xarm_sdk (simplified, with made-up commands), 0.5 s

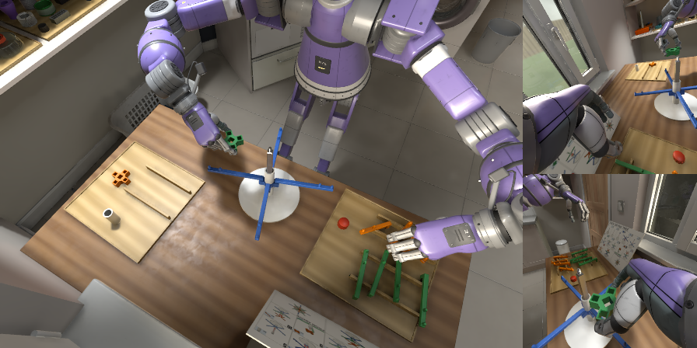R 445 -110 267, -38 39 -84, 73 68 -1, 40, tips 15 8 124, 15 82 125, 7 45 62, -10 42 56. L 526 361 317, -11 -24 -96, -68 72 -11, 45, tips 15 -17 124, 21 -77 125, 4 -77 125, -12 -78 122. Base. Camera 841 196 918, -45 -24 -86, -46 89 -1
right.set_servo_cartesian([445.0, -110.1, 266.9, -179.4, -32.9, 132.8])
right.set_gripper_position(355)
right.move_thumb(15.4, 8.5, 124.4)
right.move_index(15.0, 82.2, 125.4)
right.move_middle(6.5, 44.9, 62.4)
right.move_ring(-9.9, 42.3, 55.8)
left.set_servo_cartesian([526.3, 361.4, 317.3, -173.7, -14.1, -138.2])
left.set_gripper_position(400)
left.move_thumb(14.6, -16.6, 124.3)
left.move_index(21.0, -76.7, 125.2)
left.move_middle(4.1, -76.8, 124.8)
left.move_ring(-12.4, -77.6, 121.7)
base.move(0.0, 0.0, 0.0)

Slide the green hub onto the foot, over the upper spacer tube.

right.set_servo_cartesian([426.3, -7.6, 305.3, -179.7, -33.0, 147.8])
right.set_gripper_position(218)
right.move_thumb(16.4, 24.2, 123.4)
right.move_index(16.2, 67.1, 124.1)
right.move_middle(6.5, 45.0, 62.4)
left.set_servo_cartesian([526.4, 361.5, 317.8, -173.6, -14.0, -138.3])
left.move_thumb(14.7, -16.3, 124.3)
left.move_index(20.9, -76.4, 125.2)
left.move_middle(4.1, -76.9, 124.9)
left.move_ring(-12.4, -77.4, 121.6)
base.move(-0.2, -0.1, 0.0)
